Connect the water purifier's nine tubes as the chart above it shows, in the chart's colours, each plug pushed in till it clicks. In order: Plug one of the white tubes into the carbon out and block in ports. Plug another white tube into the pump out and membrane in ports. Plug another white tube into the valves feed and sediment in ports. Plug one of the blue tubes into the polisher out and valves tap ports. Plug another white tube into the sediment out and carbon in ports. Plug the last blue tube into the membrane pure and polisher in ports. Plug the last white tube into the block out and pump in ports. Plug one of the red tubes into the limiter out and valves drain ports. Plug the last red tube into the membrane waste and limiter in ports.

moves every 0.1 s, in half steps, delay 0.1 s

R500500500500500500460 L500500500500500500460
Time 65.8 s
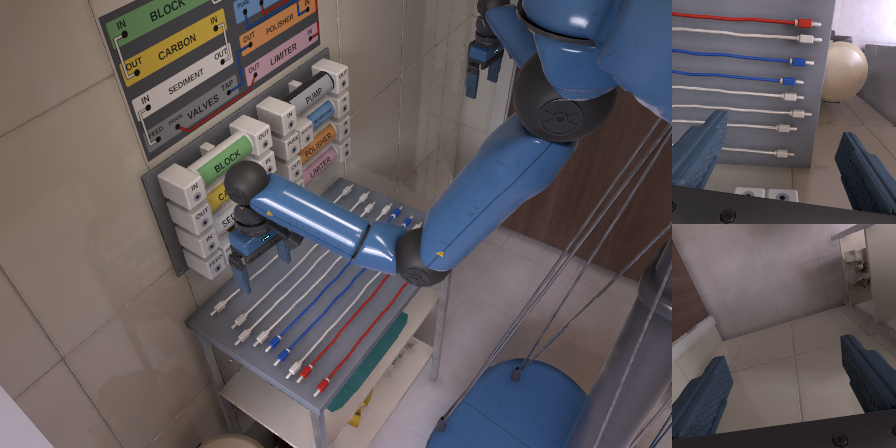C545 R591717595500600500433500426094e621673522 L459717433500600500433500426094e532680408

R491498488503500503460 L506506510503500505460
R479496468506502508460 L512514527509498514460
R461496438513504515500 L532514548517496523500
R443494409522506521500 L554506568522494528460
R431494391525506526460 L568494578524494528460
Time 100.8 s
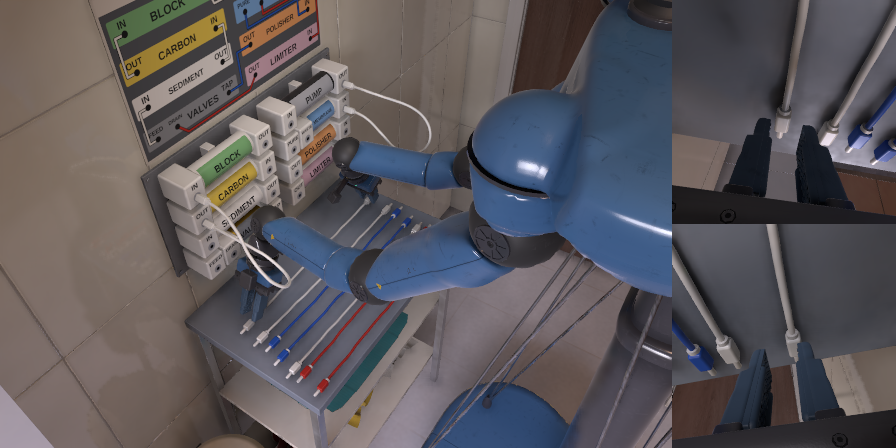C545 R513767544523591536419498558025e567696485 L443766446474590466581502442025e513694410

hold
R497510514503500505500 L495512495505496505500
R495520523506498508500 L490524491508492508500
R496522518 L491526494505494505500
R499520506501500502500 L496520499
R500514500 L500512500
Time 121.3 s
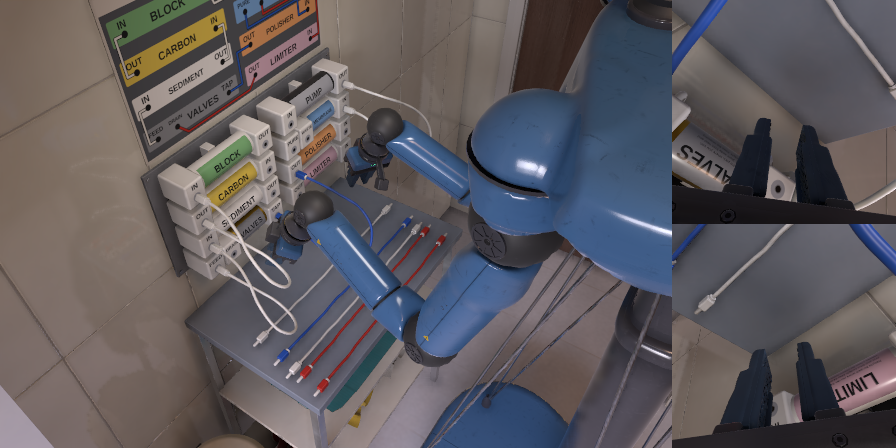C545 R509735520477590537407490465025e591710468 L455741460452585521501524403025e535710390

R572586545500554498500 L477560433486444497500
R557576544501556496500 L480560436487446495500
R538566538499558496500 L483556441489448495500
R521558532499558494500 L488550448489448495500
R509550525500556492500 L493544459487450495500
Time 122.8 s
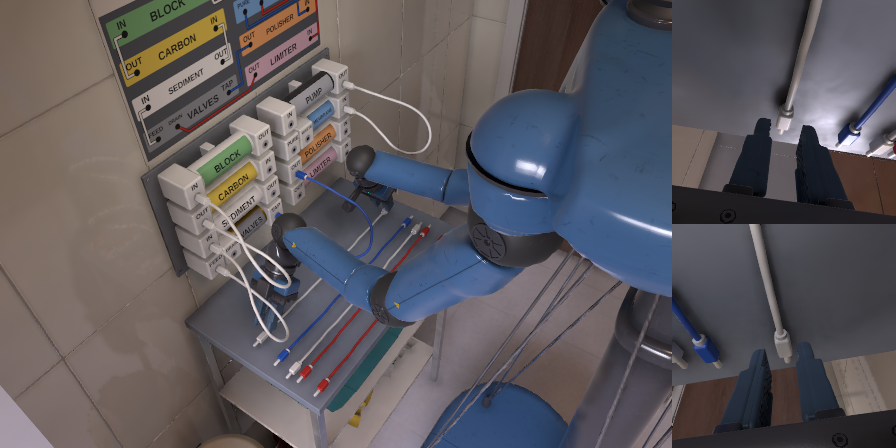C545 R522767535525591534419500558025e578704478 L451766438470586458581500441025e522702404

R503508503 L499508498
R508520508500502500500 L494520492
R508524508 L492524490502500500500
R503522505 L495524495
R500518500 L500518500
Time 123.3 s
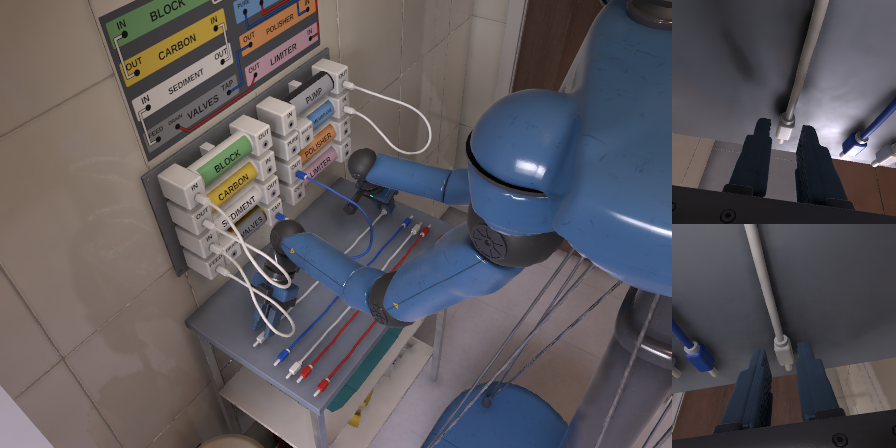C545 R524771537525591534419500559025e578703479 L450771436470586459581500441025e521702404

R500510500 L500508500
L500502500
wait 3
R500500500500500500475 L500500500500500500475
hold
hold
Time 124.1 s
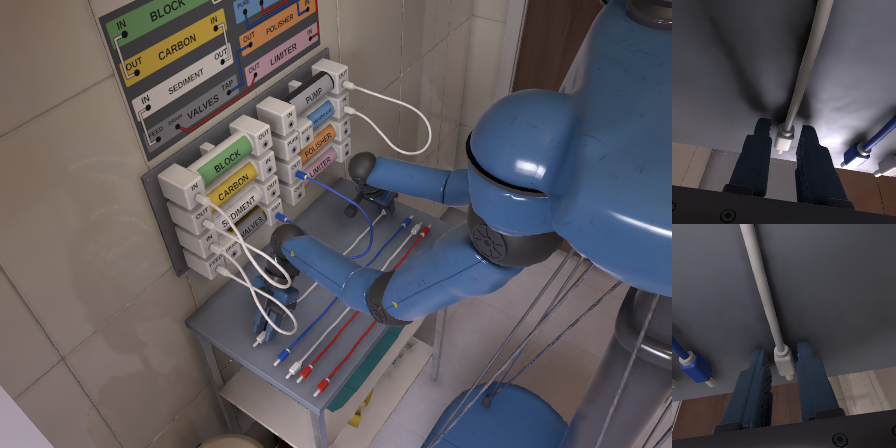C545 R524773537525591534419500559025e577703479 L450773436470586459581500441025e521701404

hold
hold
hold
hold
R502484499500498500500 L500484500500502500500
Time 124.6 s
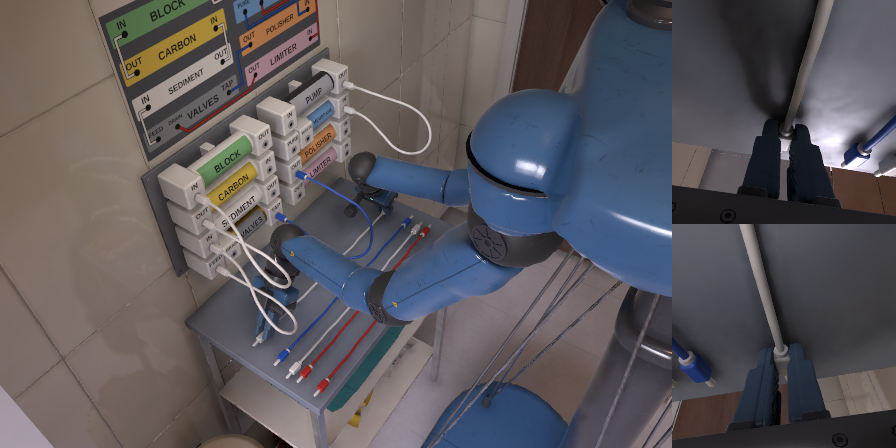C545 R524773537525591534419500559013e577703479 L450773436470586459581500441013e521701404

R505462495502496500500 L499462504
R517444488508490502500 L493444511505512505500
R535434475516478504500 L487432522510526511500
R545428465521470505500 L487430530513534513500
R541428456523462507500 L492432533517540514500
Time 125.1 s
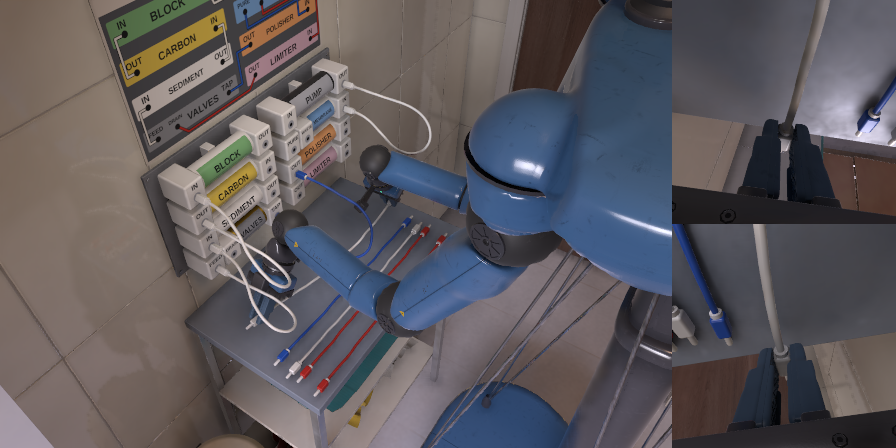C545 R530758532516587547411492545013e592710469 L447757441458586471569510428013e526705399

R529428445522458511500 L498438534519546515500
R511430437519456517500 L509444533519548515500
R491432432514454520500 L522450530519548515500
R470434427507452522500 L532452528520548513500
R454434424500452525500 L541450528522548509500
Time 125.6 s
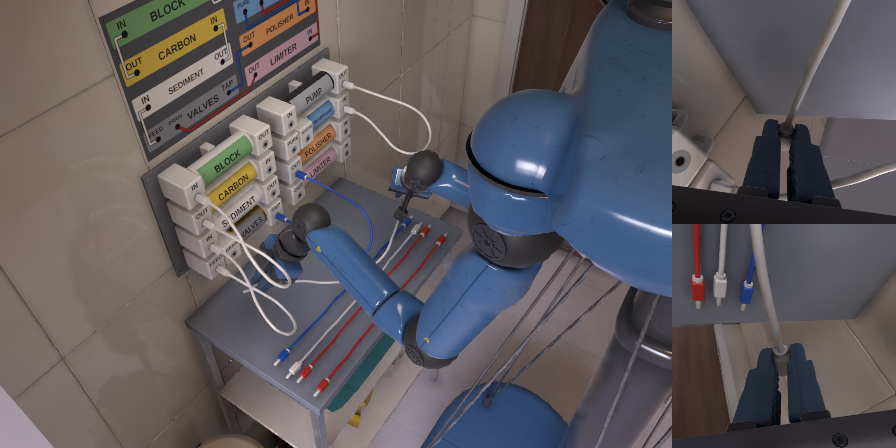C545 R531738514478579558404472502013e617714458 L451742450442581510529532410013e538711386

R442428425496452526500 L542446532523546505500
R430424430492452525500 L539442536524544504500
R420422438488452524500 L535434543524542502500
R413422443486452524500 L531426550525542498500
R407434450484452523500 L528422554526540496500
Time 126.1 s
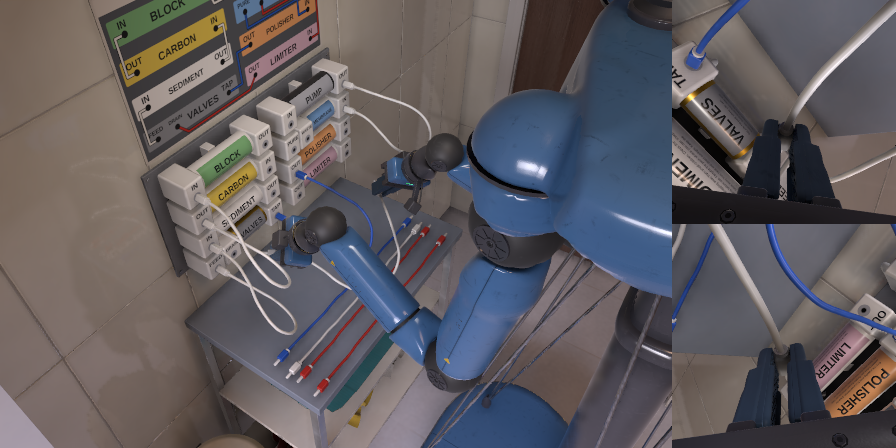C545 R512718496440573533421450466013e614714458 L462724461453572551490553416013e543713380

R404450455481452520500 L527422553524540493500
R397472457479450518500 L524422555523540491500
R392490462478450515500 L524424557523540491500
R392504469479454511500 L524432557521536490500
R397512474482460508500 L520444556517532490500
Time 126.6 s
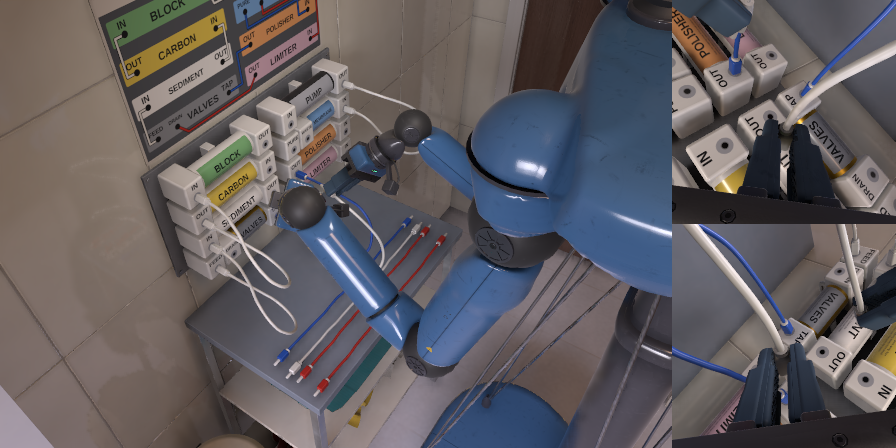C545 R484711485425565488450432447013e594711466 L469703476482560578467571438013e532710387

R411514485484470507500 L509460547512524491500
R431510496489480504500 L500474537508516494500
R456504504493488503500 L492486525505508497500
R473500508 L488494516502502499500
R488500506
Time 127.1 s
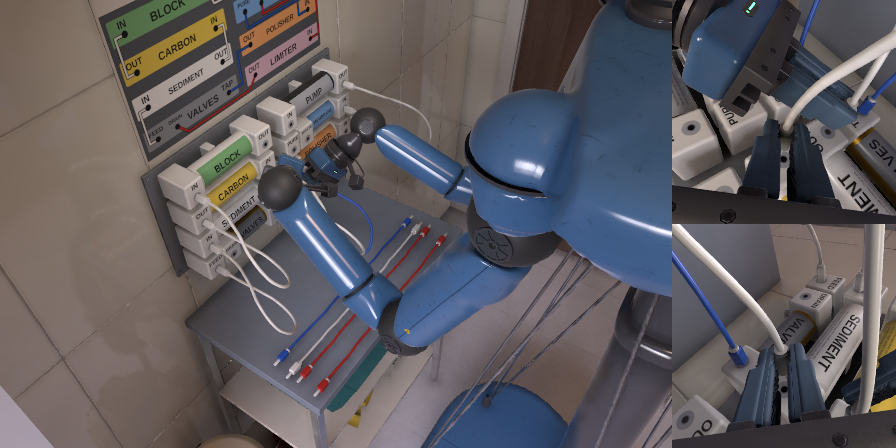C545 R467714484426560470461425446013e580706473 L469697486496555583462577448013e524706393

L500498502500500500500
hold
hold
hold
hold
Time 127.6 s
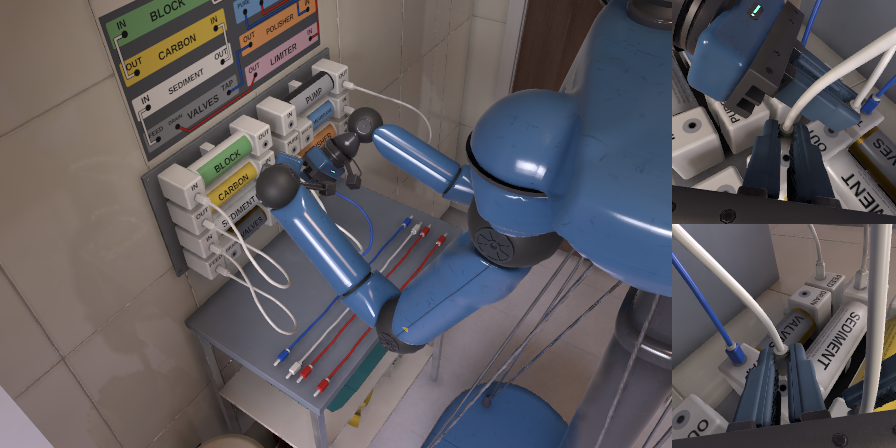C545 R467714484426560470461425446013e580706473 L469697486496555583462577448013e524706394

hold
R495506511 L490508500
R489512520 L480514499499502498500
R485508521 L478510505
R482502516 L481502512500500500500
R480500514 L480498514
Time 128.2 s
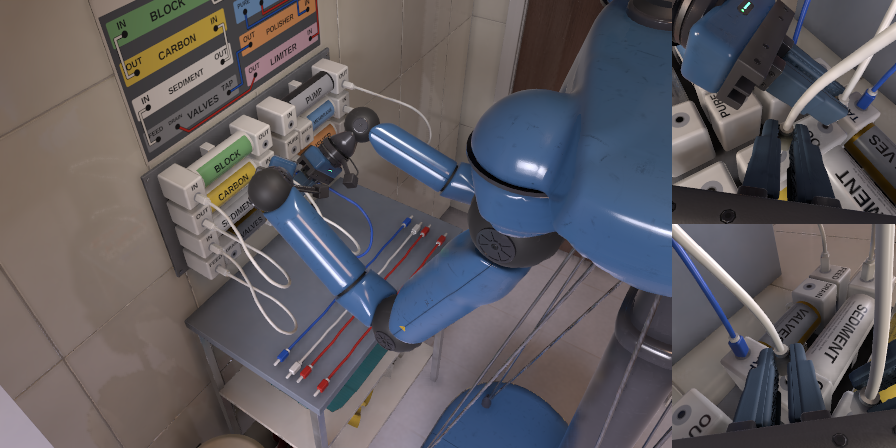C545 R464716488426560470461425446013e577704475 L465699487498555583463577448013e521705395

R480498516 L478500515
R470498522 L468500521
R465498527 L464500524
R468500523501502502500 L466500523
L476500517
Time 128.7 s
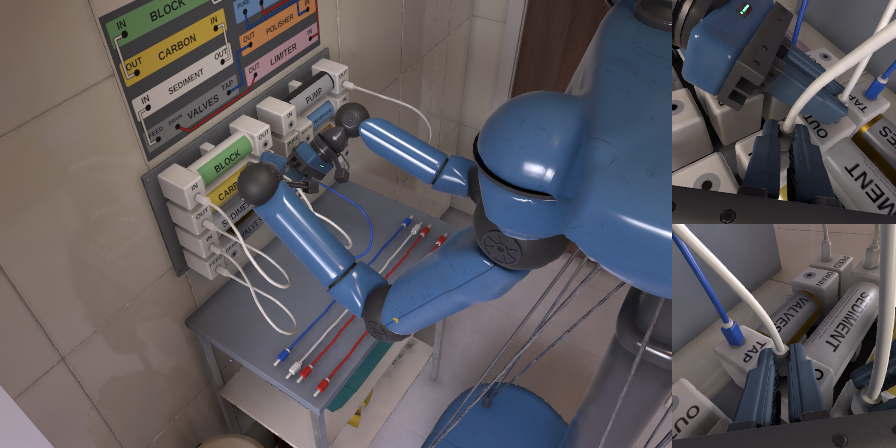C545 R461716490428562468461426445013e572700478 L461699489499556583463576447013e516702398

R486500509 L486500509
R496500501 L496500501
R498500501 L498500500
hold
L495500503
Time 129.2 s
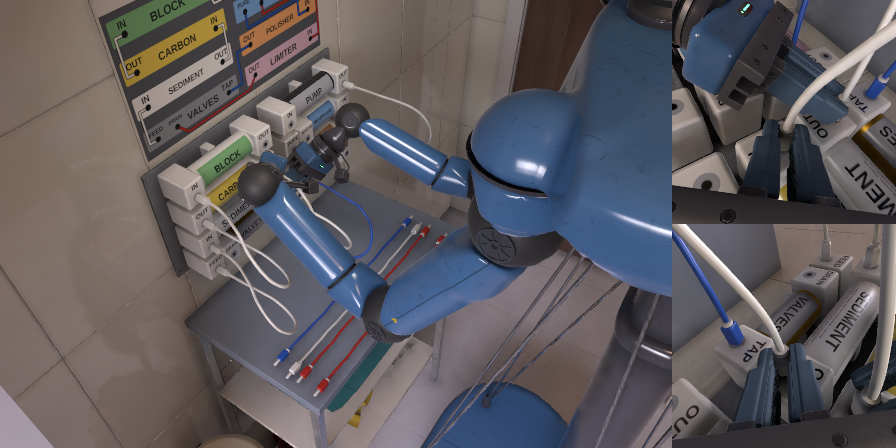C545 R461716490427561469461426445013e573702477 L461699489498556583463577448013e518703397

hold
R498502501500500500500 B500500500
hold
hold
hold
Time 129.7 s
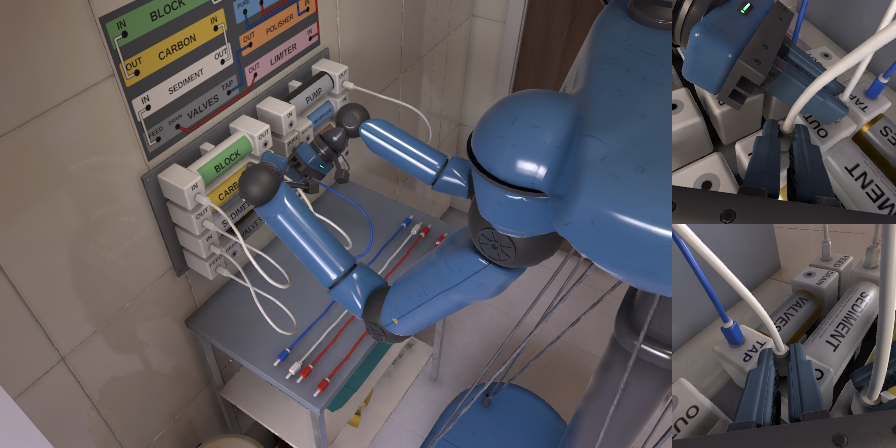C545 R461716490427561469462426445013e573702477 L461699489498556583463577448013e518703397

hold
hold
hold
hold
R498500501500500500510 L495500503500498500512
R498502501500500500509
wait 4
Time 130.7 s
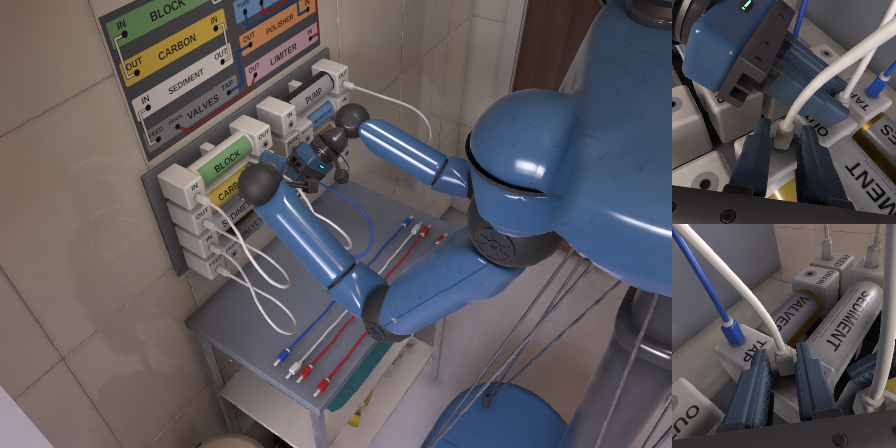C545 R460716490427561469461426445022e574702477 L460699490497556583463577447025e518703397

R500498498
R511488505 L501492486
R530474513502502500500 L502478466
R557462528505512497500 L506490438495492503500
R587454541510524492500 L514520415488480507500
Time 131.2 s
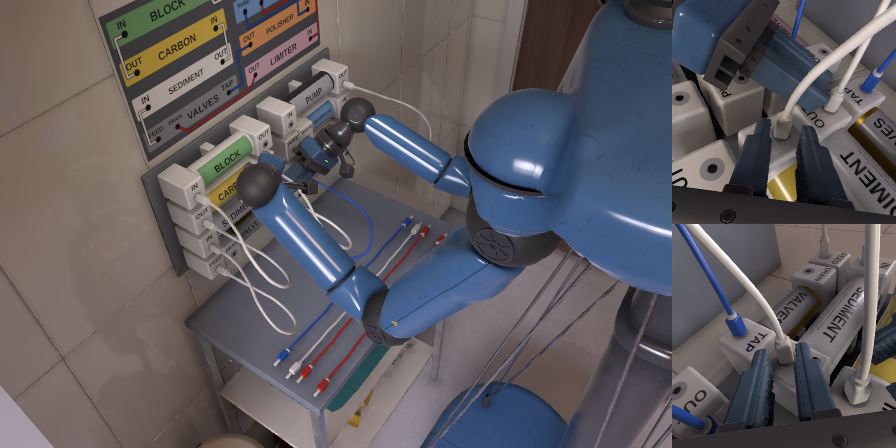C545 R467711494426562473459427446022e577704477 L461697482494557582464575445025e520705394

R604474549513536487500 L517554408484468509500
R607514552517546481500 L519584410477460509500
R603552551517550479500 L518602414473456508500
R597576549514550476500 L517608418474456506500
R593588548512552474500 L518610422472456504500
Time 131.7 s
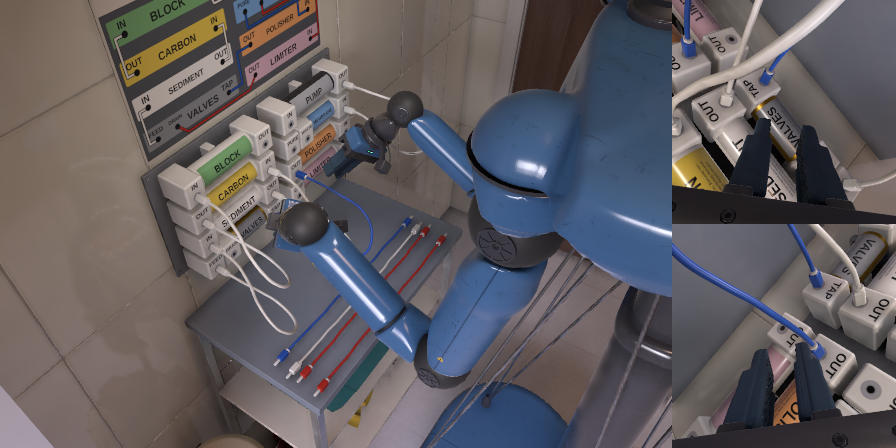C545 R495717507435575512428443460022e596711468 L466719458463570561483559421025e543713377

R594592547510552474500 L516608422471454501500
R593594542506552473500 L513606425471452499500
R591594540505552470500 L512602429472452498500
R586592536502550472500 L507594436471452493500
R577584532500548473500 L500582447472450489500
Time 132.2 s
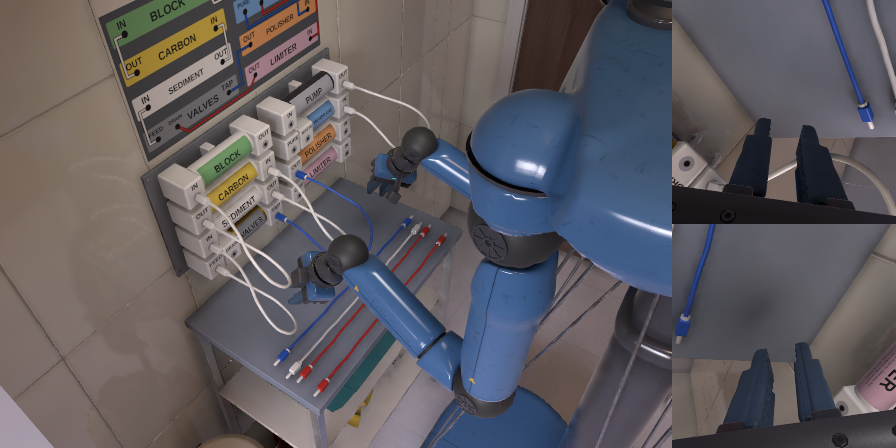C545 R520742519469586540406466499022e607714462 L470748438447583519523536410025e554714369

R565576528496548472500 L494570457474448488500
R553568521496548474500 L488558462476450488500
R540560511495548476500 L483546467476452486500
R529550501493544478500 L482536473478452487500
R517540496492538480500 L484526480482458490500
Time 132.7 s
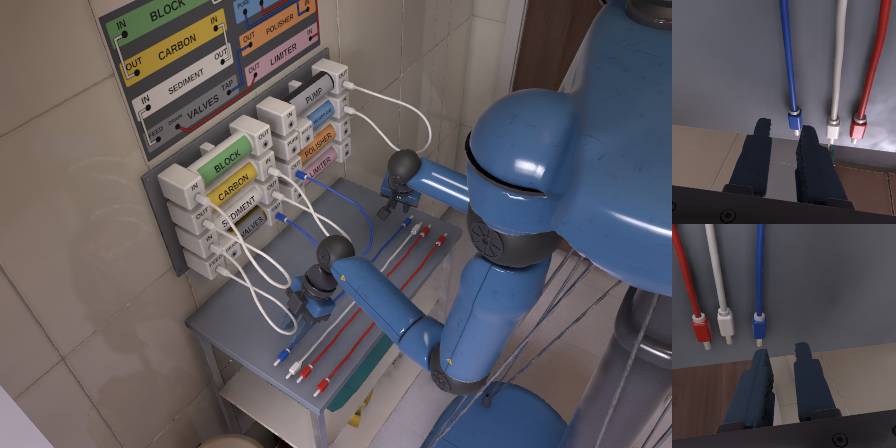C545 R533761524509591541410490543022e600712465 L466763428458588475567511426025e542713382

R512532494493530484500 L487518487483468492500
R507522496496522489500 L492510492487476495500
R505514495497514493500 L495506495491484496500
R503506497497506497500
R500502498498502500500 L500500500500498500500
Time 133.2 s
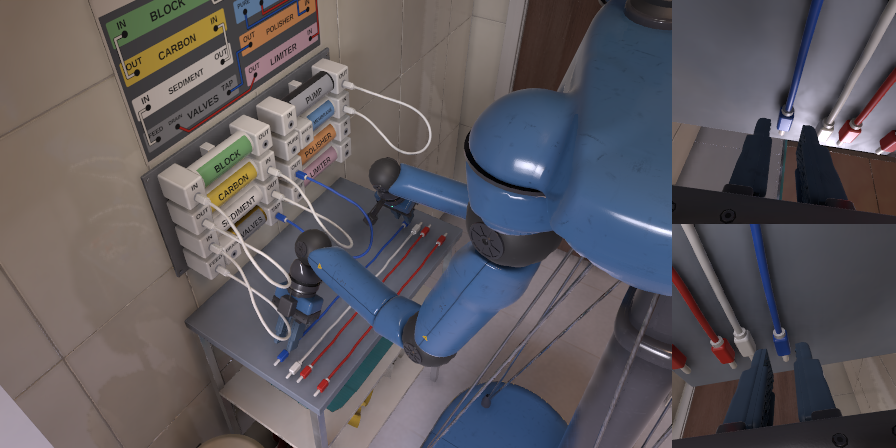C545 R535766523525591534419500559022e593711468 L464766426469586459580500441025e535710390

hold
hold
R502502500 L500500498
R507512506 L496512493
R510524511 L493522488498500500500
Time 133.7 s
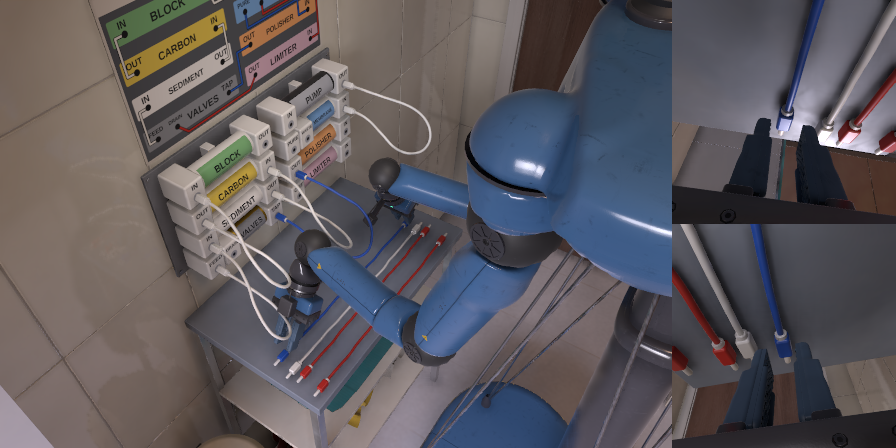C545 R536768523525591534419500559022e593711468 L463768425469586459581500441025e535710390

R506526508 L494524492
R501522502 L499522498
R500514500 L500514500
R500506500 L500506500
hold
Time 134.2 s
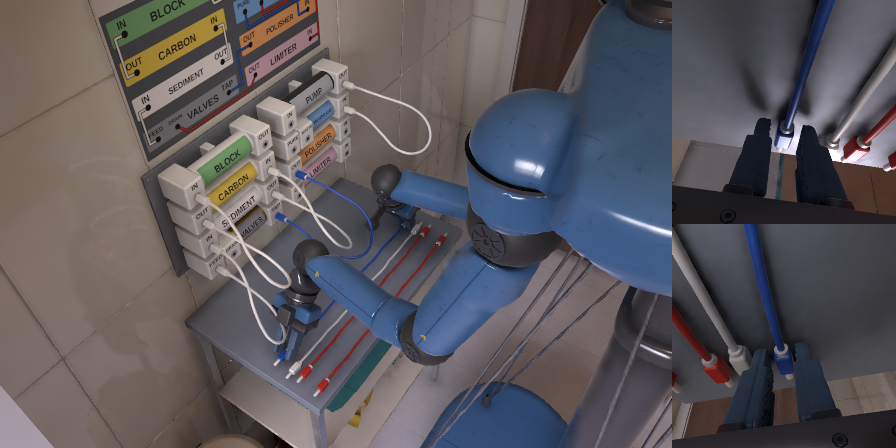C545 R537773524525591534419500559022e593711469 L462772424470586458581500441025e534710390

hold
hold
R500500500500498500478 L500500500500500500475
hold
R500500500500500500500
hold
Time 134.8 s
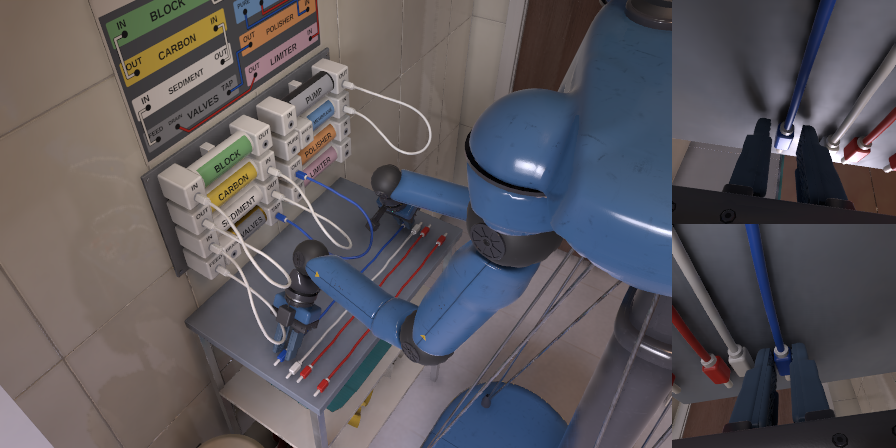C545 R537773524525591534419500559013e593711469 L462772424470586458581500441025e534710390

hold
hold
hold
hold
R502486500 L504488501502502500500
R503464503501496502500 L510464500504506501500
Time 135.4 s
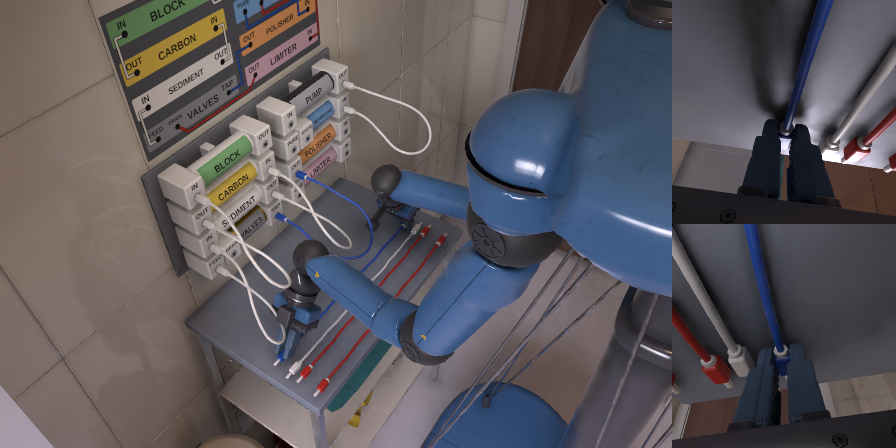C545 R537773524525591534419500559013e594711469 L462772424469586458581500441013e534710390

R507450514506488508500 L533446499508514502500
R514450526514476518500 L564438500514528503500
R517454533519466525500 L582432503518540504500
R515466534519462531500 L579420512517544508500
R505478530517458535500 L568410524514542509500
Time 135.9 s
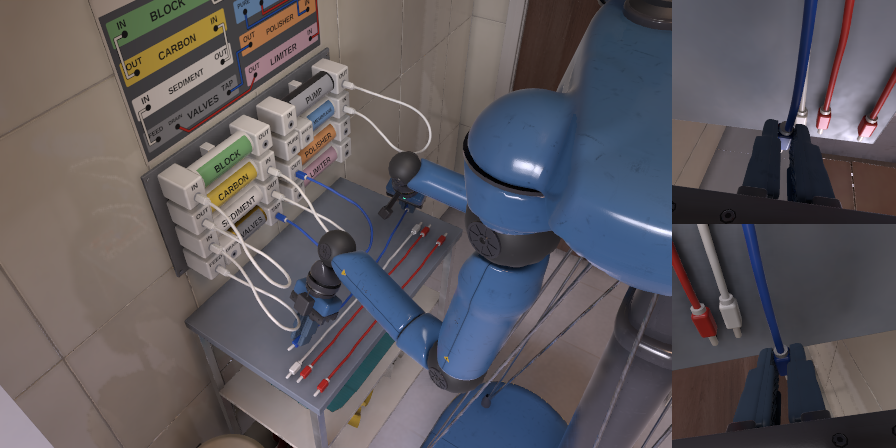C545 R539760530502589546410481540013e609714462 L477756425459588478563510423013e550714373

R496488524514456536500 L551402537512540511500
R489490520510456537500 L537396544511540513500
R485486519504456538500 L528390548511540513500
R483478519500456537500 L523388553512538511500
R479470518496454536500 L517386559512538511500
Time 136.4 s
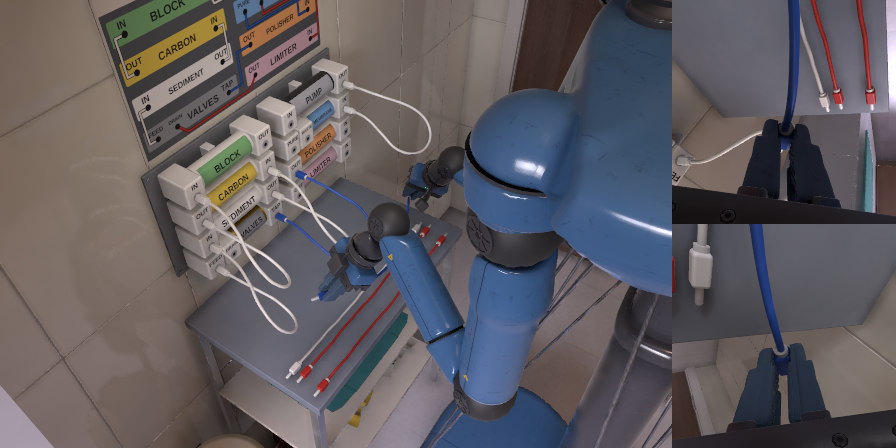C545 R537756536453577544415448500013e620714453 L489727436446584507528526408013e553714369

R478464515492454535500 L509388566512538511500
R472454516490454535500 L503396575512538509500
R465446517488452534500 L499404584511540505500
R459436515486452532500 L494420597510542502500
R455428510485452529500 L491440611510542500500
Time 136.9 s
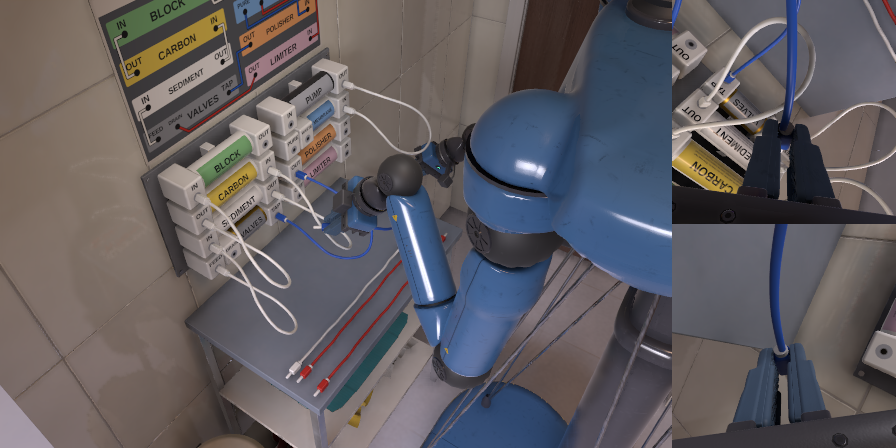C545 R531745541421560513439424475013e613714462 L491701454447577534494536407013e546713384

R450420503481454528500 L489466625507544497500
R447416498480456524500 L488492631503546495500
R448416492481460520500 L483512625501542494500
R451422489484466517500 L480522610501536494500
R455440491487476511500 L478524587501528494500
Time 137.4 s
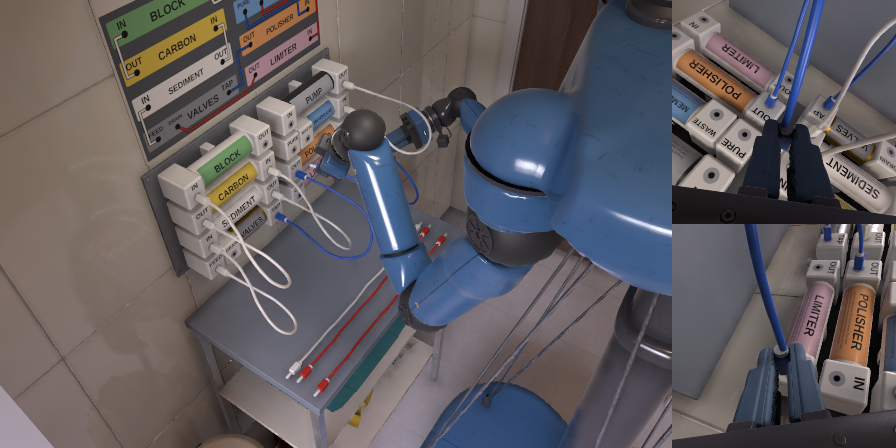C545 R516722541413534465475408472013e600707490 L487694491470577556456541420013e531703408

R461458499490484506500 L477520562501520496500
R470476503495492503500 L480512541500510498500
R482490506 L485506521
R493496504500500502500 L492502506500500500500
L498502500
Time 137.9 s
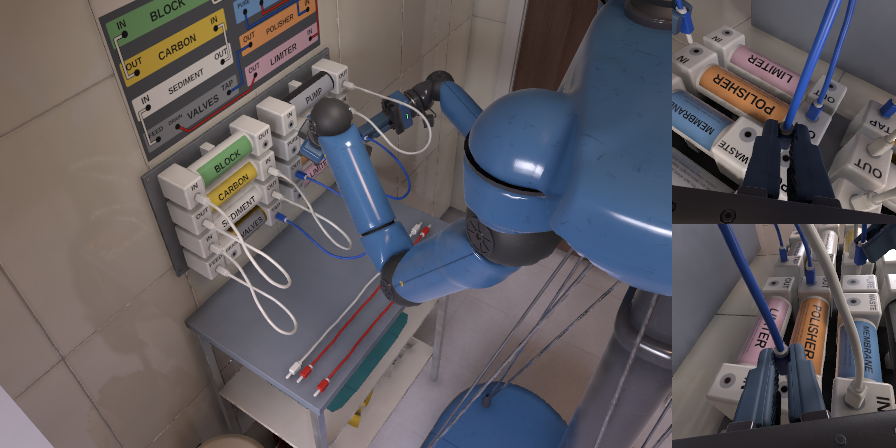C545 R508714541416528454482405475013e594702498 L481697504479578559447542426013e527699413

hold
hold
hold
R492510506 L488504497
R486518515 L476506496
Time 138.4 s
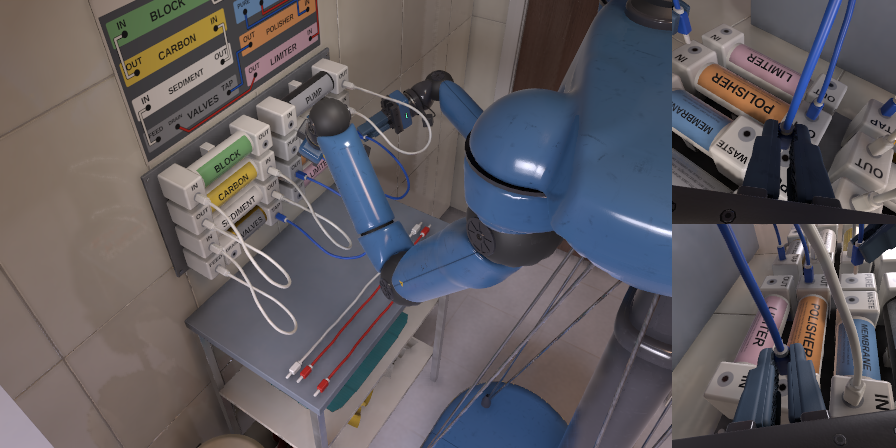C545 R507714542415528454482405475013e594702498 L480698503479578559447542426013e526699413

R484512517 L474504504502500500500
R482502514 L479502511
R480500514 L481500512
R476498517 L478498515
R468502521 L468500521
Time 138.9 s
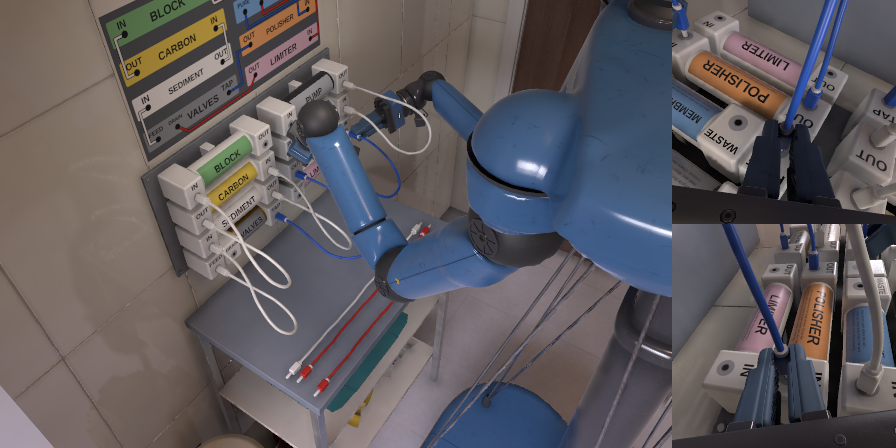C545 R503716546416528454483405475013e590698503 L475698506479577560447542426013e523697415

R464502524 L461500526
R468502521 L468502523
R476502517
R486502509 L488502509
R498502501 L498502501
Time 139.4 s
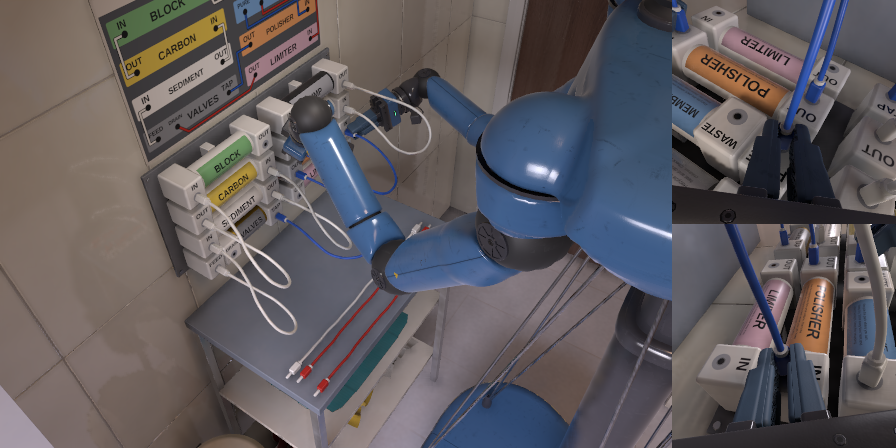C545 R501716547416528453482405475013e588696506 L473698507480578559447542426013e522695416

R498502500 L498502500
hold
L496500501
hold
R498502501500500500500 B500500500
L496500501
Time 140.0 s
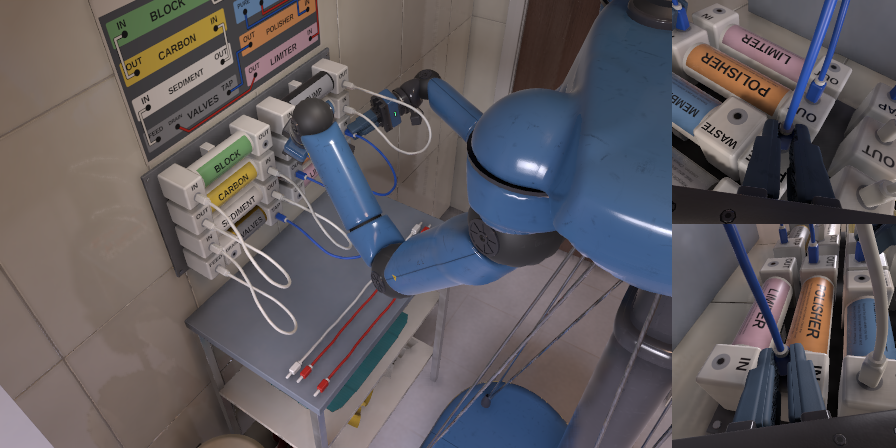C545 R501716547416528454483405475013e589697504 L473699507479577560447543427013e522696415

hold
hold
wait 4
R498500500500500500510 L496500501500498502510
R498500500500500500506 L496500501500498502506
hold
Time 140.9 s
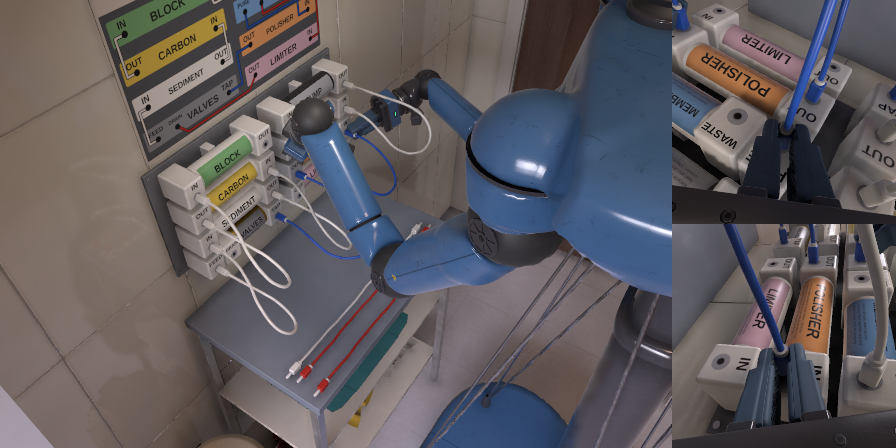C545 R501716547416527454483405475013e589697504 L473699507479577560447542426013e522696416

hold
L498502500500500500500
R500500500 L500500500
hold
R513496507500502498500 L506488491
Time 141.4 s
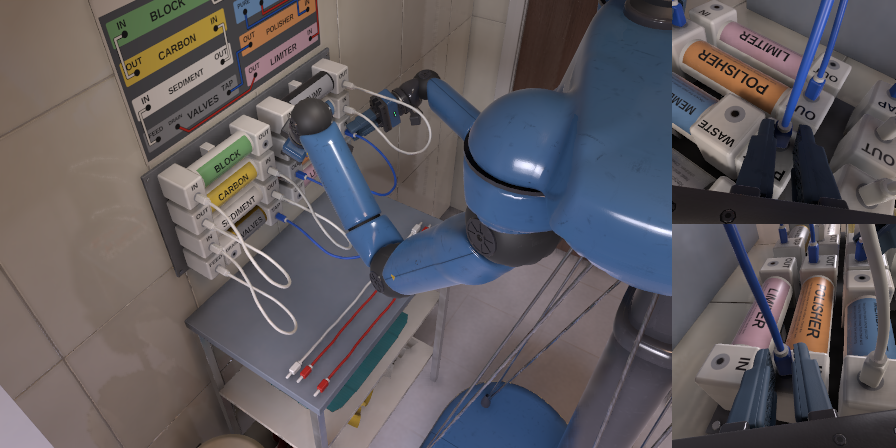C545 R501716547416527454483405475019e589697504 L472699507479577560447542426019e522696416

R531490517 L510472476
R551500520505508497500 L507462444500492502500
R564518515510518492500 L501462410498482501500
R566542501513526487500 L494478386493472503500
R556560488518532484500 L486504376491464504500
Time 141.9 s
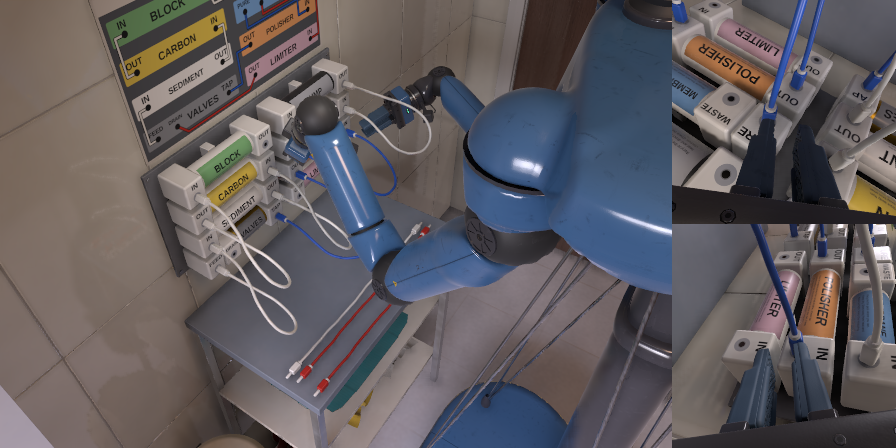C545 R513718551413534464475407472019e598704497 L473691492472578556454541421019e524700409

R545572482519536480500 L485532377491460502500
R544578479518540477500 L491552381489458502500
R540578477516540475500 L499570391489458502500
R538576476514538475500 L506584403487458501500
R537570474512536474500 L511592410488460499500
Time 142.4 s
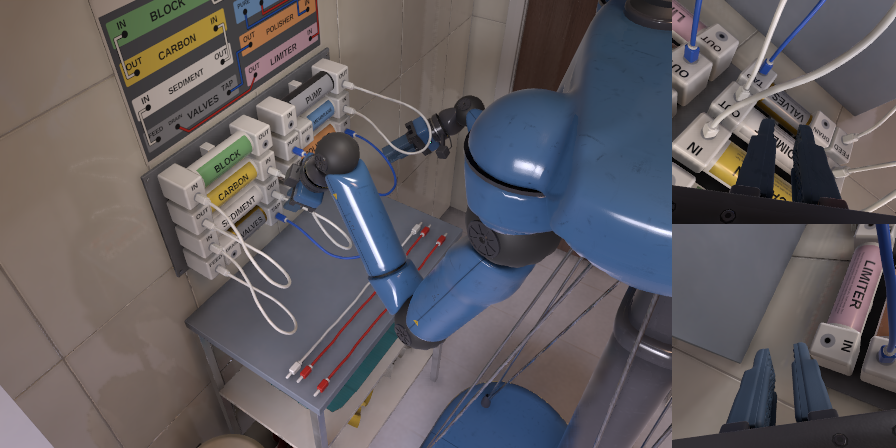C545 R526739546417555502446421471019e609713470 L472704460453581535486533406019e537710391

R535566471511536472500 L516596415488462497500
R532558468509538471500 L515598419488462497500
R529554464507538471500 L514600421488460497500
R526548459505538468500 L511600425488458497500
R525542454504540466500 L508602430487456495500
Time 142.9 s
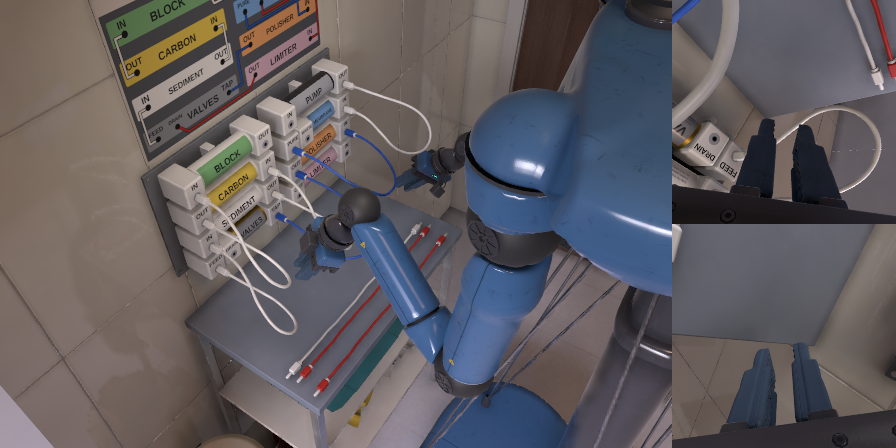C545 R535756537442574534420441490019e619714453 L476731437447585507523522405019e550714373

R524536452500542465500 L504598439487454493500
R522532452498542465500 L496594448487452493500
R515524452496540466500 L488584456487454493500
R511518451493538470500 L482574463488454491500
R510512457492532473500 L480558471487458493500
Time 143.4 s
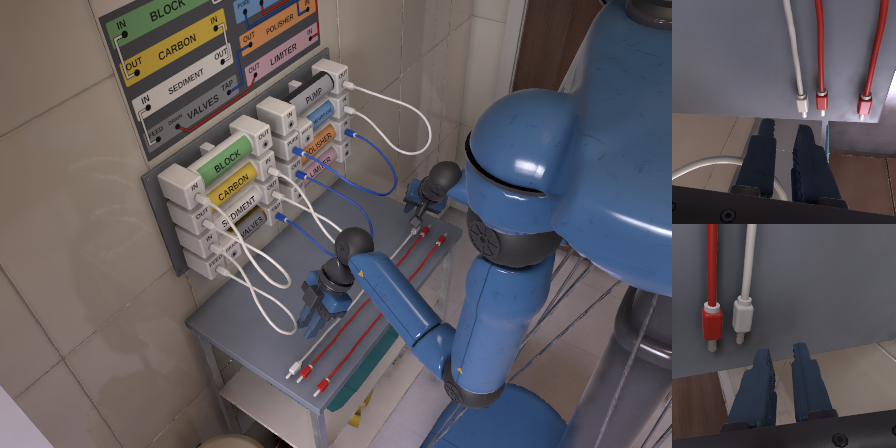C545 R540764523484586548408470523019e618714456 L475757422457587474563509423019e548714376

R508508465493526478500 L482544479489468493500
R504504474493520484500 L489528487493476494500
R502502484494512490500 L492516492497484497500
R502502490495506495500 L495508495498492500500
hold
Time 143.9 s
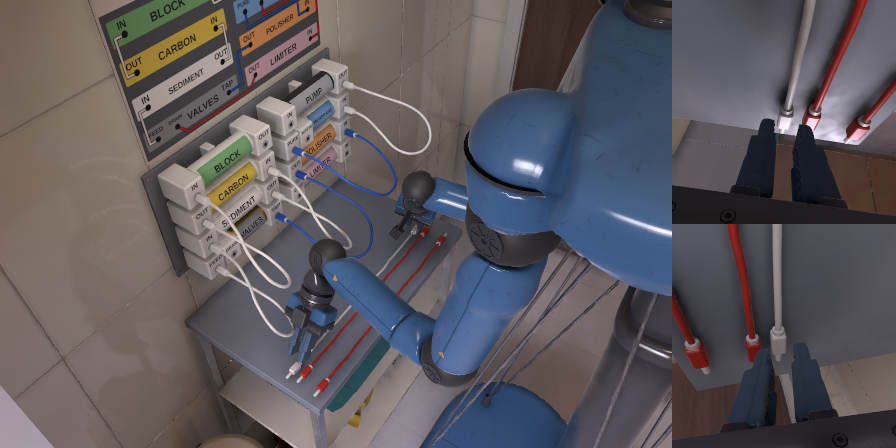C545 R542766516506589545410485541019e612714459 L471766418469586459580500441019e542713382

hold
hold
R497500497500502500500 L503500505
R483504486499510496500 L512504519
R471510477496516493500 L519508533
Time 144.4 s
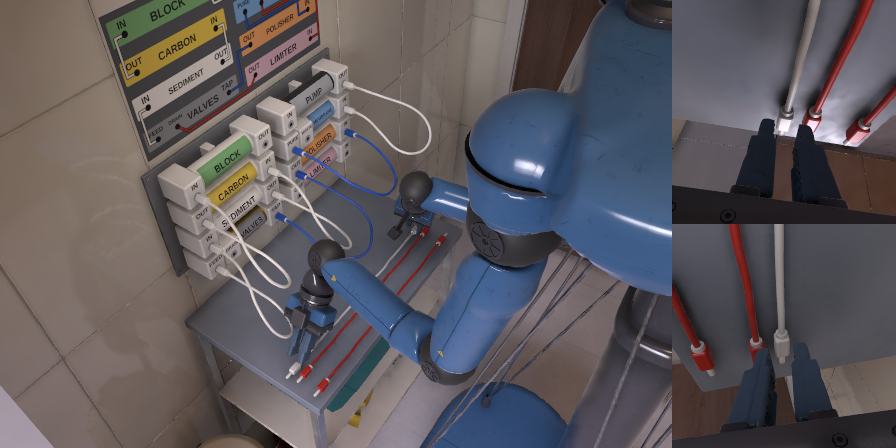C545 R540766514510590543412488546019e609714460 L472767419470586458581500441019e541712383

R475514482 L514514526
R491518494499504498500 L504518509
R500520498 L502520500
R502518500 L502518499
R500514500 L500514500
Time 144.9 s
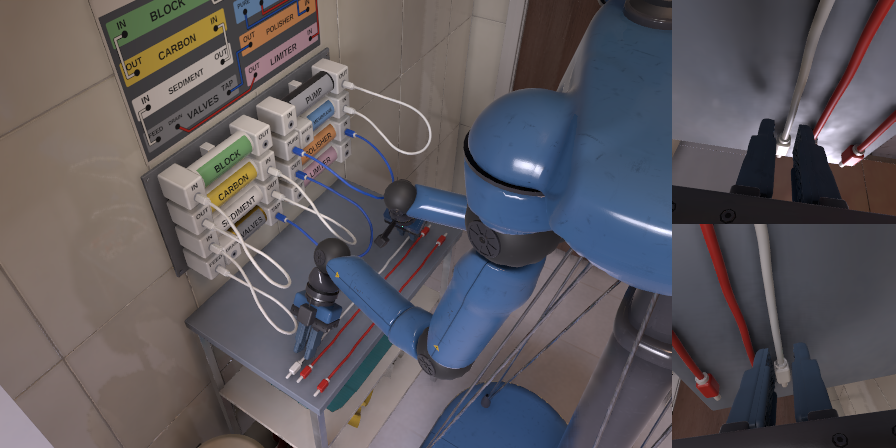C545 R537771512514590541414491550019e604713462 L474772422470586458581500441019e541712385

R500506500
R500502500 L500502500
hold
hold
hold
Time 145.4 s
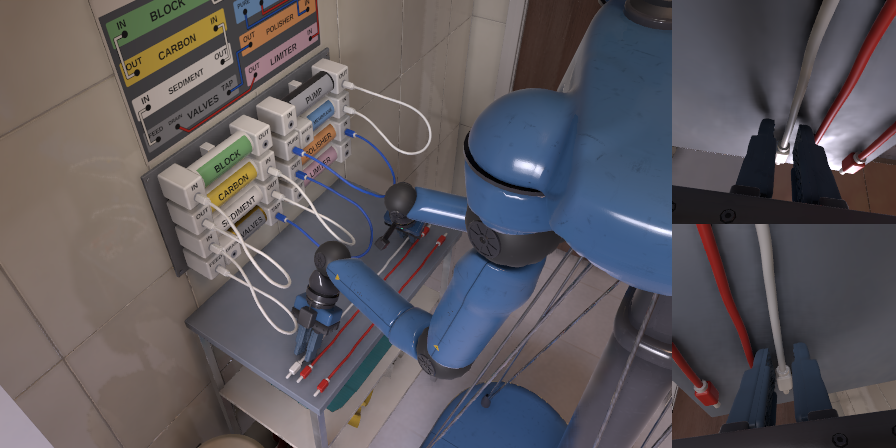C545 R537772512514590541414491550019e604713462 L474773423470586458581500441019e541712385

R510500492500500500506 L507500496500498500506
R519500488 L512500491
R516498491 L510500492
R507498497 L503498497
R498500508 L490498498
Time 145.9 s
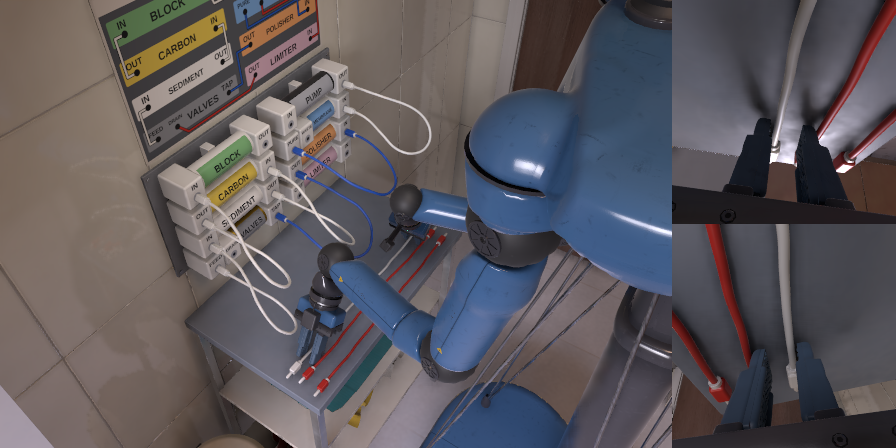C545 R540772510514590541414490550025e608714461 L476773421470586458581500442025e542712383

R495500519 L481500495
R505500530 L475500484
R515500534 L476500472
R515500524 L485500476
R510498511 L493498486
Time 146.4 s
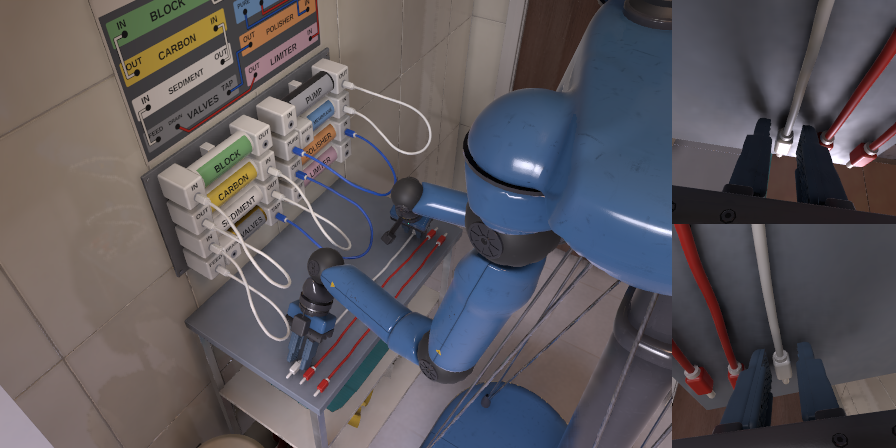C545 R542772517514590541414491550025e607714462 L470773417470586458581500442025e541712383

hold
L498500500
hold
hold
hold
